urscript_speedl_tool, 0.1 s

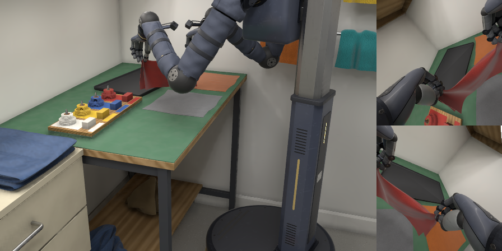R 19 429 1837, -7 99 15, -52 -17 84, 0, tips 17 49 121, 23 60 126, 3 52 123, -12 52 122, -28 54 109. L -172 429 1748, -7 98 16, 30 17 -94, 0, tips 16 -49 121, 23 -57 126, 3 -54 124, -12 -50 122, -27 -53 109. Base. Camera 596, 0 38 93, 100 0 0

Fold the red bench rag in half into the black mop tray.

speedl(in_tool([0.000, 0.000, 0.000, 0.00, 0.00, 0.00]), a=5) # right
rq_move(255) # right
set_thumb([0.000, 0.000, 0.000]) # right
set_index([0.000, 0.000, 0.000]) # right
set_middle([0.000, 0.000, 0.000]) # right
set_ring([0.000, 0.000, 0.000]) # right
set_little([0.000, 0.000, 0.000]) # right
speedl(in_tool([0.000, 0.000, 0.000, 0.00, 0.00, 0.00]), a=5) # left
rq_move(255) # left
set_thumb([0.000, 0.000, 0.000]) # left
set_index([0.000, 0.000, 0.000]) # left
set_middle([0.000, 0.000, 0.000]) # left
set_ring([0.000, 0.000, 0.000]) # left
set_little([0.000, 0.000, 0.000]) # left
set_base([0.000, 0.000, 0.00])
